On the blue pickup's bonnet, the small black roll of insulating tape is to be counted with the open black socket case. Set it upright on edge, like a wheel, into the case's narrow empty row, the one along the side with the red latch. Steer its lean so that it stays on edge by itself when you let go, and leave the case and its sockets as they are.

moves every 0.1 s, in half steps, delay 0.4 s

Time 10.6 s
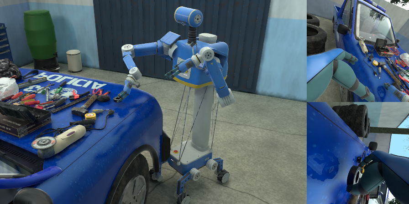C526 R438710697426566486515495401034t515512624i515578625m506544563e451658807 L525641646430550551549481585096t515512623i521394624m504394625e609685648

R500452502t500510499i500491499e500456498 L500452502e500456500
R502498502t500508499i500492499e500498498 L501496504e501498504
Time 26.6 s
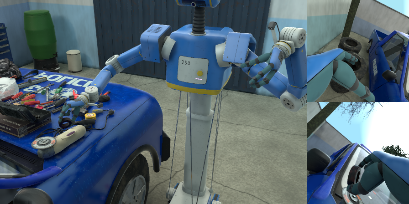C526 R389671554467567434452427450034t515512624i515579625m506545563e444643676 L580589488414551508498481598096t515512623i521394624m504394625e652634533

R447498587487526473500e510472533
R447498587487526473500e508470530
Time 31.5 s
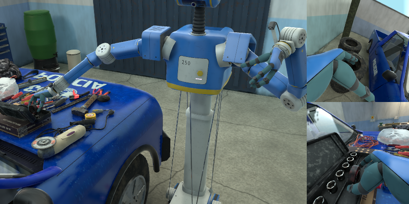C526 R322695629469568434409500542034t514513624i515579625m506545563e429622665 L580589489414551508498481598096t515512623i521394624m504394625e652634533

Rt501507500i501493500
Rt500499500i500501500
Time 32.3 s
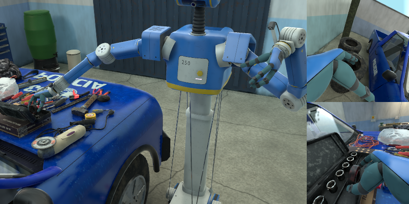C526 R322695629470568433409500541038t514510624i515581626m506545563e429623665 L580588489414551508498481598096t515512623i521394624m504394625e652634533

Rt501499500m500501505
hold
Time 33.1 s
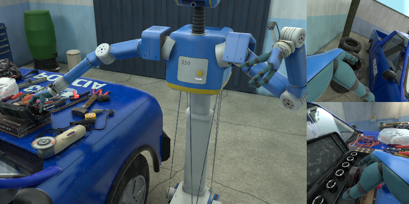C526 R322695629470568433409500541061t515495624i515598626m506544574e429623665 L580588489414551508498481598096t515512623i521394624m504394625e652634533

R516444530
R521436537
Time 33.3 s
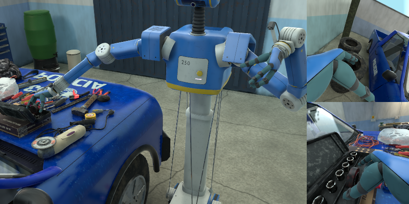C526 R322695630470568433409500541060t515496624i515598626m506544574e429622665 L580589488414551508498481598096t515512623i521394624m504394625e652634533

R522434539
R522436539
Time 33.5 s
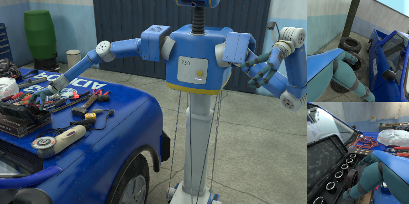C526 R323691631470568433409500541060t515496624i515598626m506544574e430620668 L580588488414551508498481598096t515512623i521394624m504394625e652634533

R519442535
R518450530
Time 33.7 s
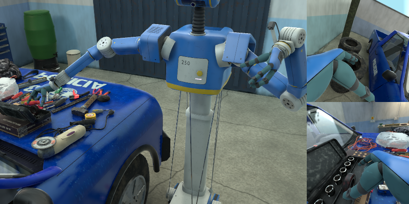C526 R324686635470568433409500541060t515496624i515598626m506544574e431615672 L580588489414551508498481598096t515512623i521394624m504394625e652634533

R515458526
R512466523
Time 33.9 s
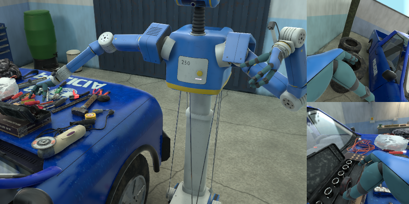C526 R326678640470568433409500541060t515496624i515598626m506544574e434606679 L580588489414551508498481598096t515512623i521394624m504394625e652634533

R509476516
hold
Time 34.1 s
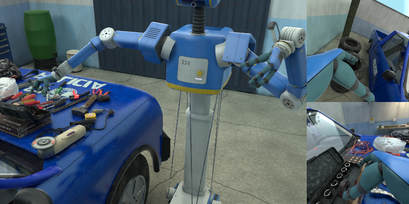C526 R328673643470568433409500541060t515496624i515598626m506544574e435601682 L580588489414551508498481598096t515512623i521394624m504394625e652634533

R504494503
hold
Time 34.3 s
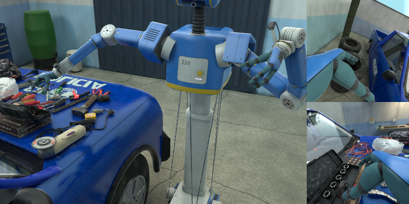C526 R329669645470568433409500541060t515496624i515598626m506544574e436598683 L580588489414551508498481598096t515512623i521394624m504394625e652634533

hold
hold
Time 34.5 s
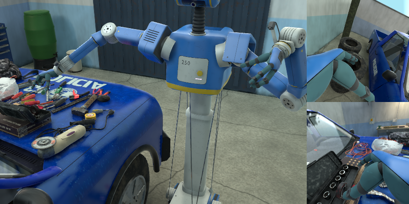C526 R329668646470568433409500541060t515496624i515598626m506544574e437597684 L580588489414551508498481598096t515512623i521394624m504394625e652634533

hold
hold
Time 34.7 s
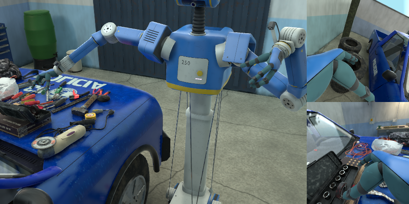C526 R329668646470568433409500541060t515496624i515598626m506544574e437596684 L580588489414551508498481598096t515512623i521394624m504394625e652634533

hold
hold
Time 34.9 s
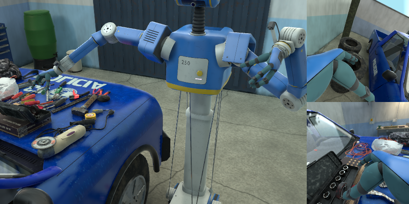C526 R329668646470568433409500541060t515496624i515598626m506544574e437596684 L580588489414551508498481598096t515512623i521394624m504394625e652634533

hold
hold
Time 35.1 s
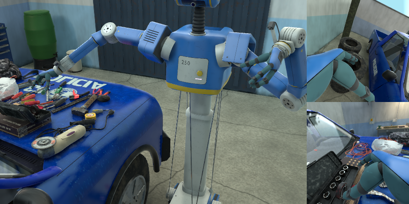C526 R329668646470568433409500541060t515496624i515598626m506544574e437596684 L580588489414551508498481598096t515512623i521394624m504394625e652634533

hold
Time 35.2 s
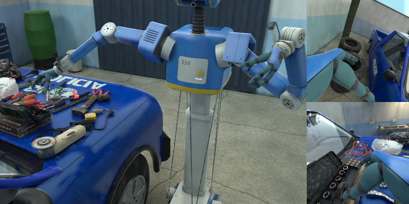C526 R329668646470568433409500541060t515496624i515598626m506544574e437596684 L580588489414551508498481598096t515512623i521394624m504394625e652634533

R504496501
done
